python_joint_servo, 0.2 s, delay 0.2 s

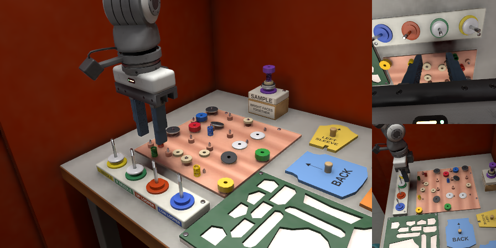R joints 5 30 121 1 29 26, 505 -35 89, 0 0 -100, 53 85 1, 41. Torso joints 526. Base. Camera 7 -243 368, 86 25 -45, 23 -97 -9
arm.servo_j([0.081, 0.526, 2.108, 0.011, 0.504, 0.462])
arm.gripper.move(0.041)
torso.move(0.526)
base.move(0.000, 0.000, 0.000)

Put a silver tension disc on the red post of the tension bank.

arm.servo_j([0.222, 0.664, 1.867, 0.007, 0.609, 0.325])
